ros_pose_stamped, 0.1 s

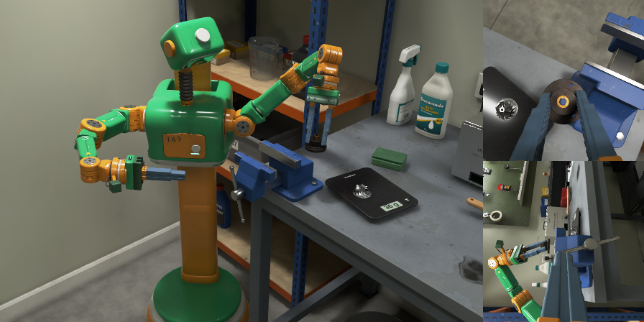R 456 48 1021, -8 99 -7, -1 -7 -100, 0. L 318 394 1065, 44 -12 -89, -24 -97 1, 31. Camera 1660 280 1765, -86 -6 -50, -7 100 1
right_pose: {position: {x: 0.4562, y: 0.0476, z: 1.0210}, orientation: {x: -0.732, y: -0.023, z: 0.031, w: 0.680}}
right_gripper: {position: 0.0000}
left_pose: {position: {x: 0.3176, y: 0.3942, z: 1.0653}, orientation: {x: 0.966, y: -0.119, z: 0.229, w: 0.032}}
left_gripper: {position: 0.0313}

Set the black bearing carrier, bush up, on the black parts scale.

right_pose: {position: {x: 0.4560, y: 0.0479, z: 1.0212}, orientation: {x: -0.732, y: -0.023, z: 0.031, w: 0.680}}
left_pose: {position: {x: 0.3091, y: 0.4313, z: 1.0580}, orientation: {x: 0.972, y: -0.035, z: 0.231, w: 0.010}}
left_gripper: {position: 0.0234}
